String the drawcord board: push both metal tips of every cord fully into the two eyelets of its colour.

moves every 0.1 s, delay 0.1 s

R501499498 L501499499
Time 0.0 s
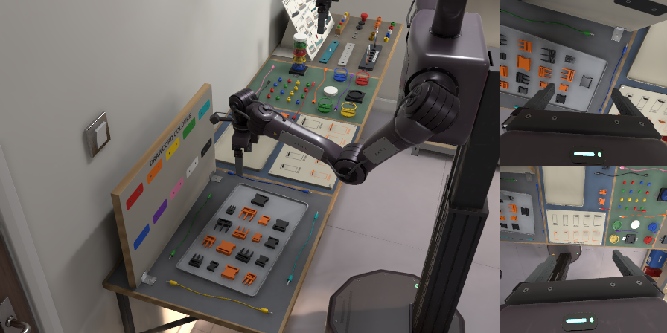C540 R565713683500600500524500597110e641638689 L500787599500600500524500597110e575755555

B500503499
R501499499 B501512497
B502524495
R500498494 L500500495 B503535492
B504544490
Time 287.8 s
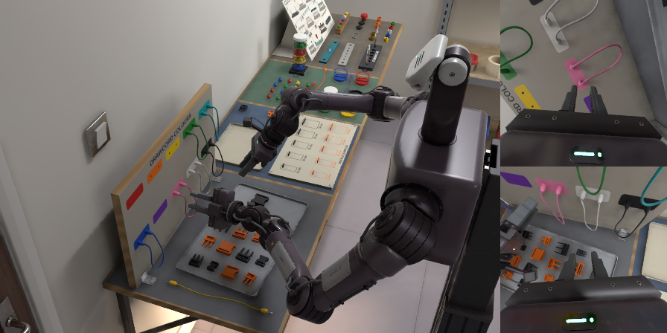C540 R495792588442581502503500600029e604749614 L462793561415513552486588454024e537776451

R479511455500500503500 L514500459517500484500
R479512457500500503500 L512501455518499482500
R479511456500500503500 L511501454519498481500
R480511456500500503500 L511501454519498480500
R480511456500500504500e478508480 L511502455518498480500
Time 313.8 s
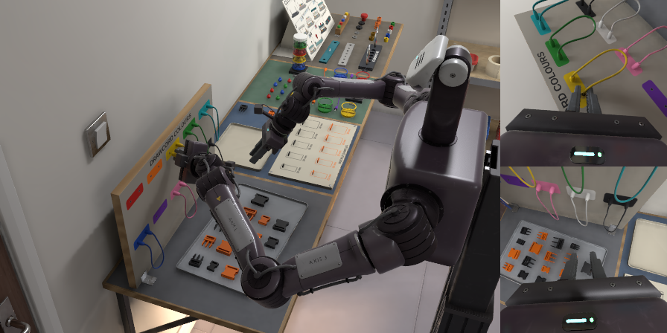C540 R506784599443582502504500600024e615738621 L452757572451537579479583448010e511746445

hold
hold
L497499500
L495499501
L494499502
L494499501
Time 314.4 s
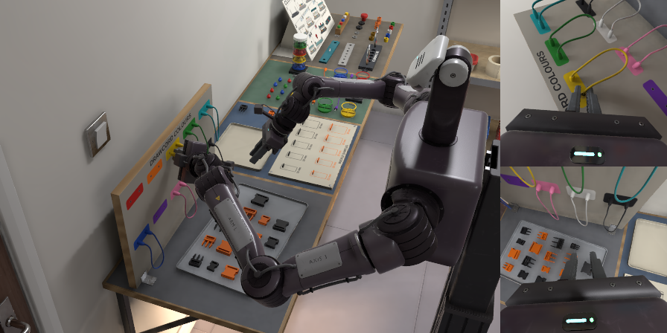C540 R506784599443582502504500600024e615738621 L451757572451537579479583448010e511745446

L493499501
L492499502
L491500502
L491500502
L490500503
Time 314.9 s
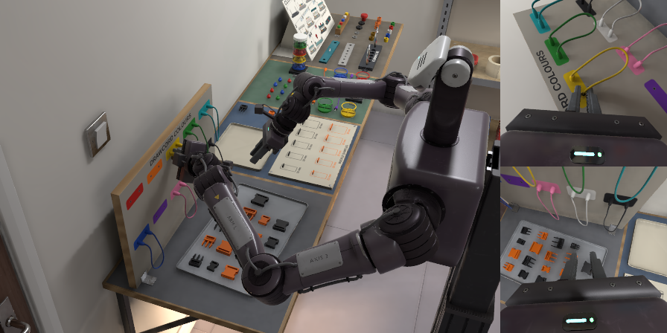C540 R506783599443582502504500600024e615738621 L451757572452537579479583448010e511745447

L488500503
L488500503
L488500503
L491500502
L493500501
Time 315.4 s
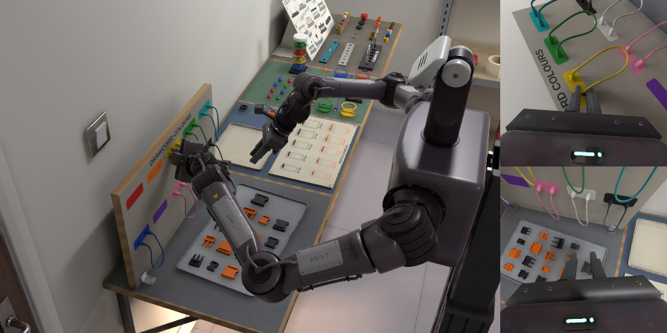C540 R506783599443582502504500600024e615738621 L450757573452537580479583448010e510745448

L495500500
hold
hold
L497500500
L498500499
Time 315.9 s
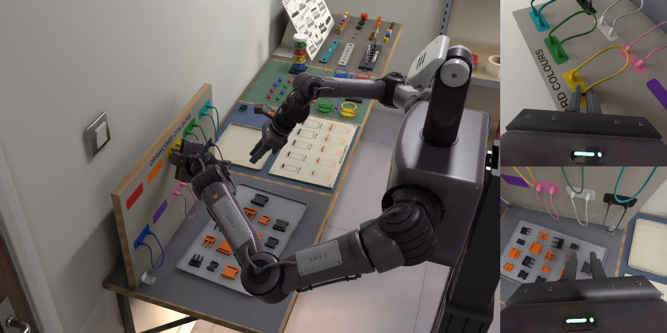C540 R506783599443582502504500600024e615738621 L450757573452537579479583448010e510745447

L499500499
hold
hold
L501499498500500500500
hold
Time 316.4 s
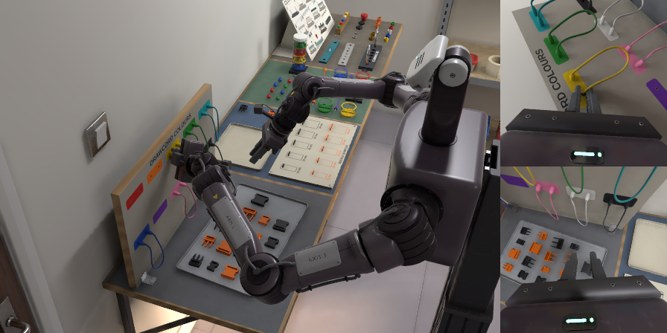C540 R506784599443582502504501600024e615738621 L450757573452537579479583448010e510745447

R501499498
hold
L501499499500500500513
hold
hold
hold
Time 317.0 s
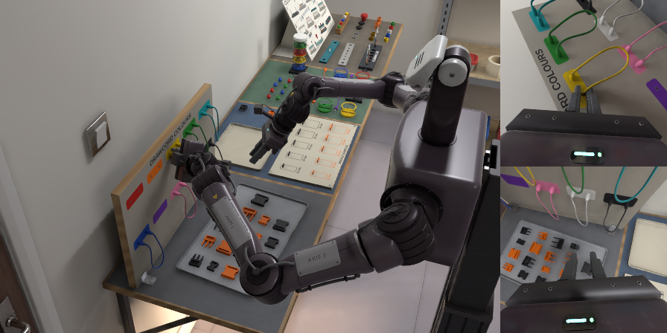C540 R506784599443582502504500600024e615738621 L450757573452537579479583448010e510745447

hold
L501499498
R502499497
R506499491501499500500
R511499483 L502498497
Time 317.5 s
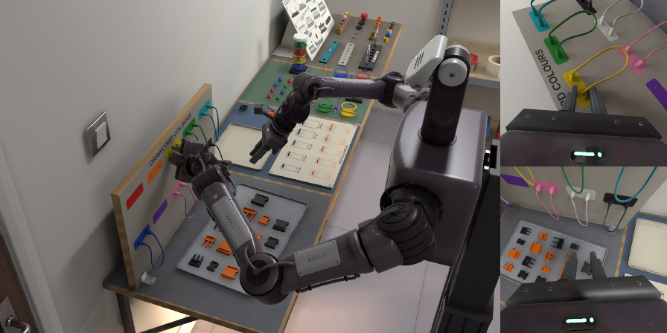C540 R506784599443582502504500600024e616738621 L450757573452537579479583448023e510745447

R518498473500498499500 L505497493501499500500
R523498466500498498500 L509496488
R524498464500498498500 L514495482501498498500
R521498467500498499500 L518497477501497495500
R515499476500498499500e494496500 L518501474502495490500
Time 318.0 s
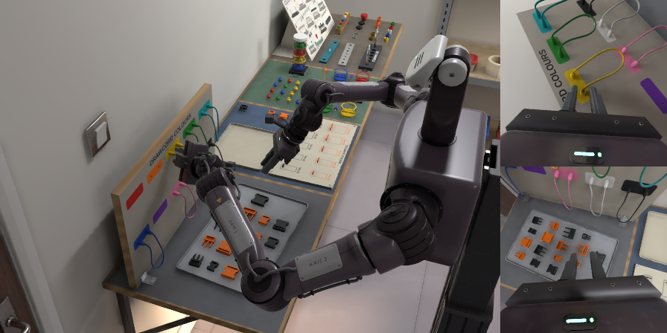C540 R516783583445583500500500600024e616739621 L454756567450537579482584449023e512747439

R510499485e494493501 L515505473504492485500
R504499493e496496501 L513509473505490482500
L512511472505488480500
L512511472505487480500
L512511472505487480500
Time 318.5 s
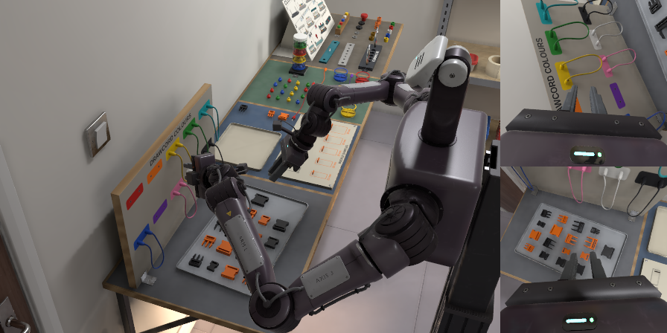C540 R520783577445584499499500600024e615736622 L462760552450547573518588455023e516752430

L512511472505487481500
L512511472505486481500
L512511473505485481500
L512510473505485482500
L512510472505485482500
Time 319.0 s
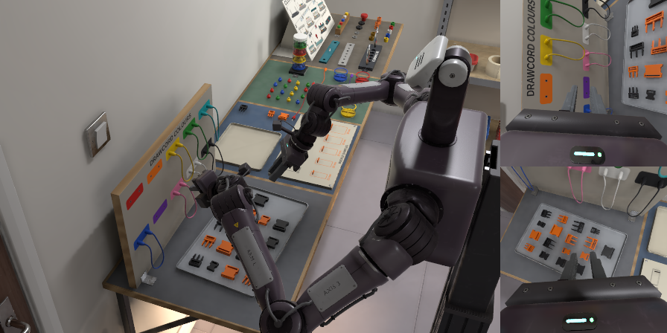C540 R520783577445584499499500600024e615736622 L468766537451559564559577474023e521757424

L513511472505484482500
L513511472505484482500
L512511472505483483500
L512511472504482483500e502495488
L513511473504482483500e498485482
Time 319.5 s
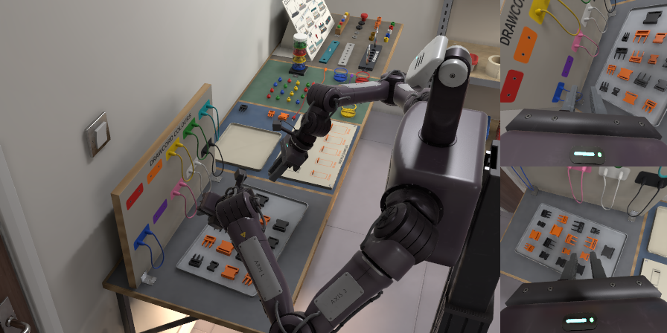C540 R520783577445584499499500600024e615736622 L474773522454570555585553503023e525757418

L513509472504482484500e497480478
L513510472504482484500e498479477
L513510472504481485500e499478479
L513511472504480485500e501478479
L513511473504480485500e502478479
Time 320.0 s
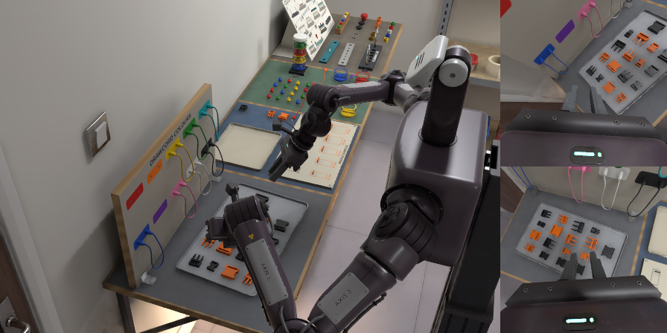C540 R520783577445584499499500600024e615736622 L480779506459579545589526537023e524746405

L513510473504480486500e504478479
L512509474504481487500e505478482
L511508477503483489500e504481487
L509506483502488492500e504489492
L505503490501493495500e502496497
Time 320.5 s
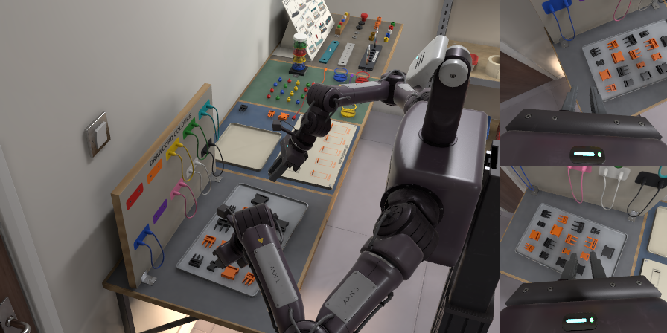C540 R520783577445584499499500600024e615736622 L486784492464586537574502567023e527735396

L503501496
hold
R502499500 L501500500500500500500
hold
hold
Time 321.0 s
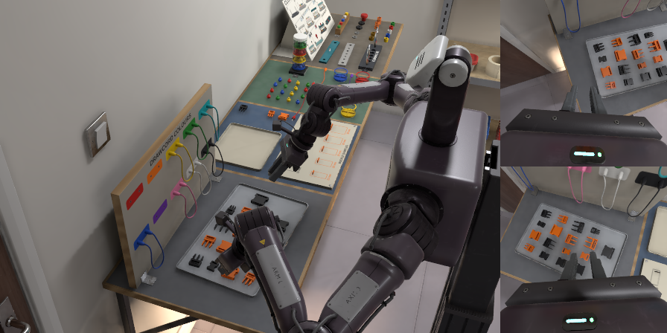C540 R520783577445584499499500600024e616736622 L487785491465587536571500570023e527735395

hold
R501500500
L501500501
hold
L501499500
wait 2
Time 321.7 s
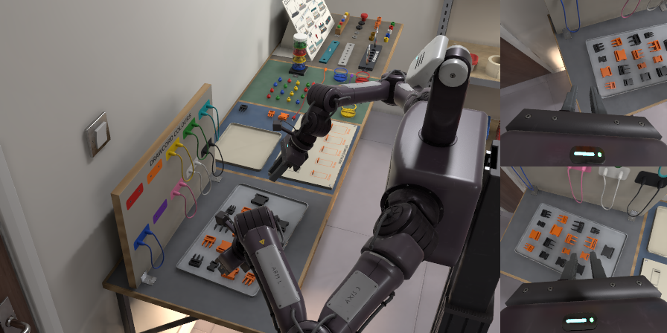C540 R520783577445584499499500600024e616736622 L487785491465587536571500570023e527735396

B500498500
B498493500
L501499500 B497486500
R503499502500500500500 B495480500
B494474500
R502500502 B492469500
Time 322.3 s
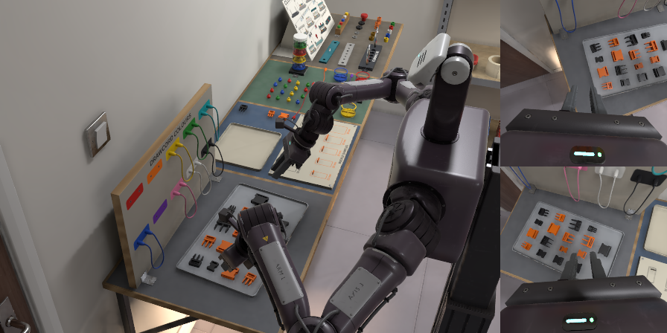C540 R524783583446584500499500600024e621736629 L490785496466587536571499570023e532735403

B491463500
B490459500
B489454500
B487450500
B486446501
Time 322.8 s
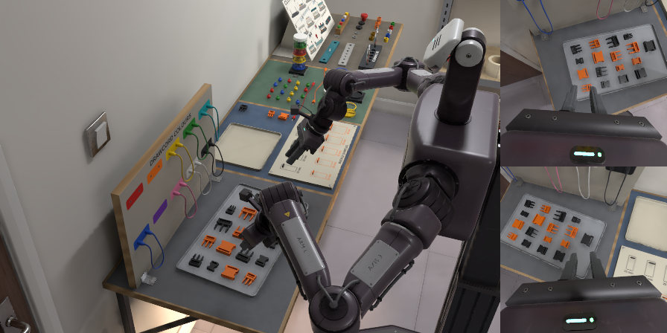C540 R537783602446584500499500600024e635736649 L504785515466587536571499570023e546735422

B486442501
B485439500
B484437500
B484435500
B484433500
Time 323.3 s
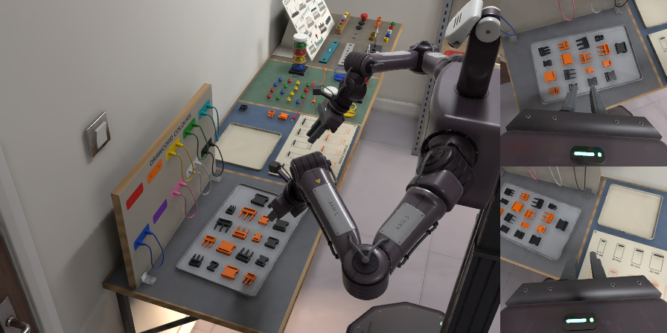C540 R557783630446584499499500600024e655736677 L524785543465587536571500570023e567735451

B483432500
B483432500
B483432501
B484432501
B484433500
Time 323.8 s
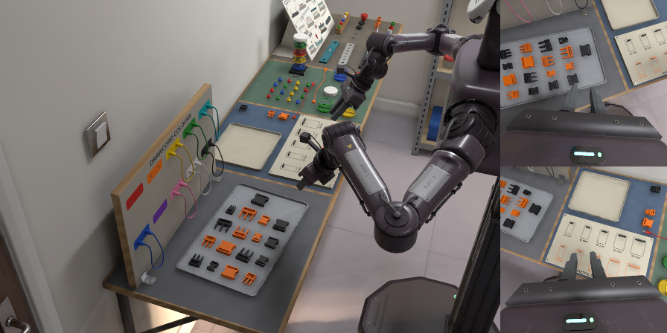C540 R579783661446584499498500600024e677736709 L547785575465587536571500570023e590735482

B484436500
B484438500
B485440500
B486443500
B487447501
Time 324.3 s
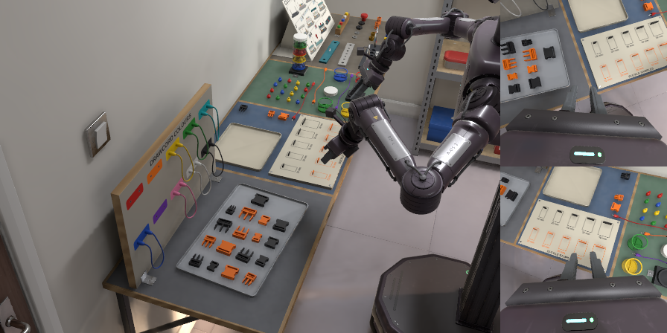C540 R600783691446584499498500600024e697736738 L567785604465587535571500570023e610735511

B488452501
B489456500
B490460500
B492466500
B493472500
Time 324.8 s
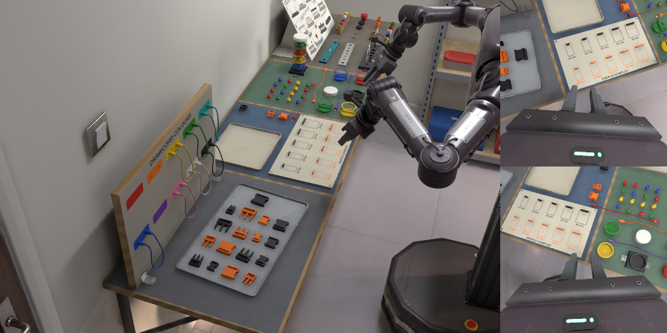C540 R615783712446584499498500600024e711736758 L582785625465587535571500570023e624735531

B494477500
B496482500
B498488500
hold
hold
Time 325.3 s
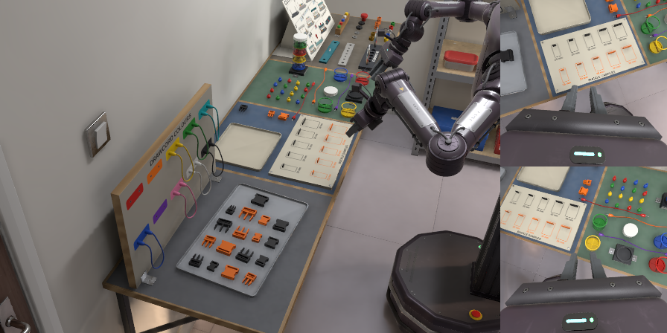C540 R621783720446584499498500600024e716736765 L588785634465587535571500570023e629735538

hold
hold
hold
hold
hold
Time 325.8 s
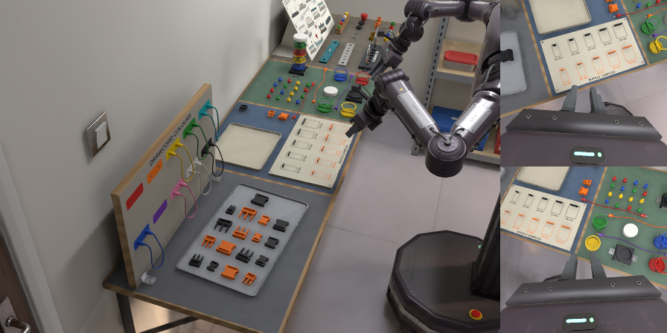C540 R620783720446584499498500600024e716736765 L588785633465587536571500570023e629735538

hold
hold
R497503503500496500495
R492508508500491500500
R486516514500484501500
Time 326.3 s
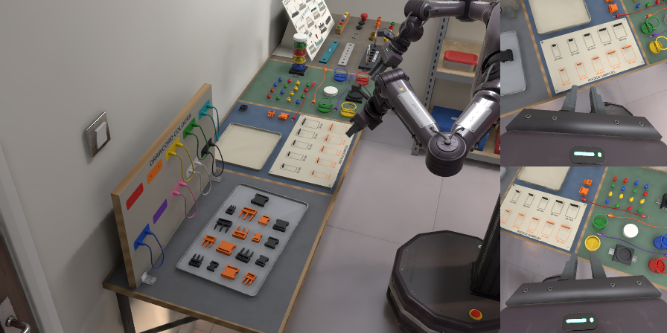C540 R619784721446584497494500600024e718736765 L588785633465587536571500570023e629735538

R481522519500478501500
R478525523500474501500
R477525524499472502500
R477526524499472502500
R478527524500473501500
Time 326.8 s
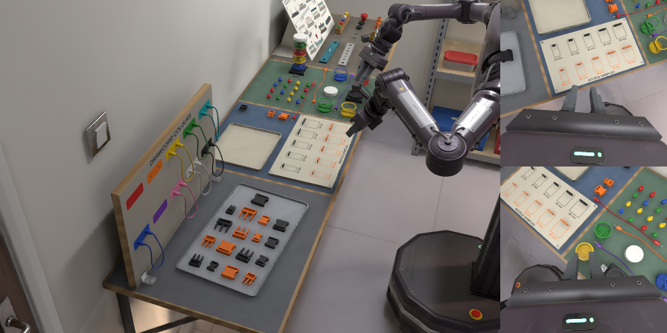C540 R608798733452583472451501587019e713739763 L588785633465587535571500570023e629735538

R480527522500476501500
R484526518500480501500
R491521512501487501500
R497514506501493501500
R500507503
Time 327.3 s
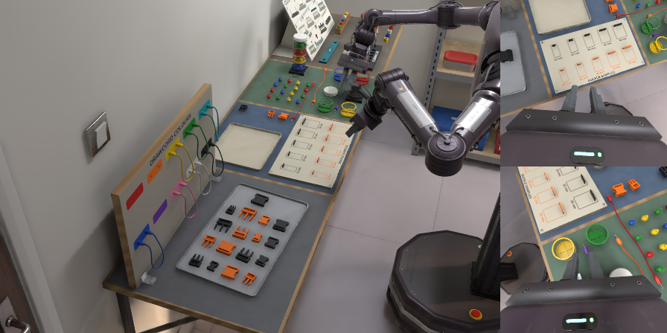C540 R599811742464582456423500564019e696741758 L588785634465587535571500570023e629735538

R501502501
hold
R501500500
hold
hold
R500503498500500500505
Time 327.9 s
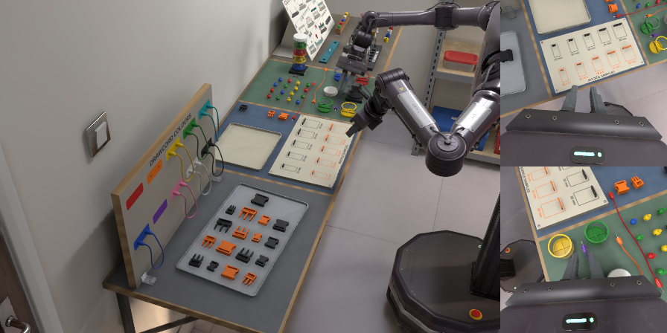C540 R599813743464582456422500563019e695741758 L588785633465587535571500570023e629735538

R499507497
R498513494
R496518492
R495519493501501500500
R496517494
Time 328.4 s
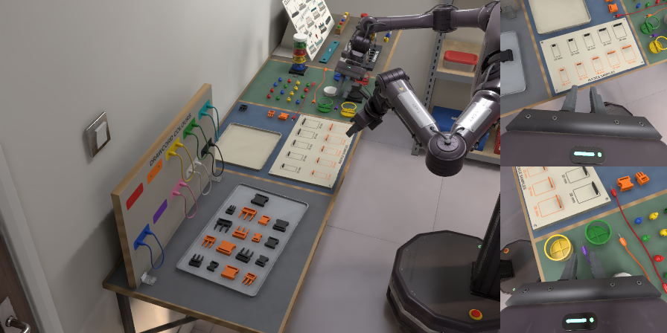C540 R597820740465582456422500563024e692744755 L588785633465587535571500570023e629735538

R498514495
R499511496
R500509498
R500508498
R500506498
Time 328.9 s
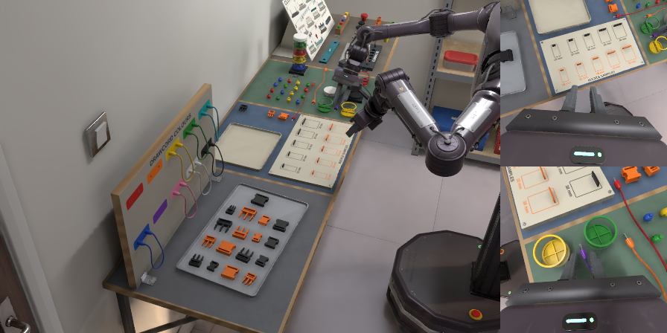C540 R596827739464583457423500563024e690747753 L588785633465587536571500570023e629735538

R500503498
R501501499
hold
R501500499500500500476
hold
hold
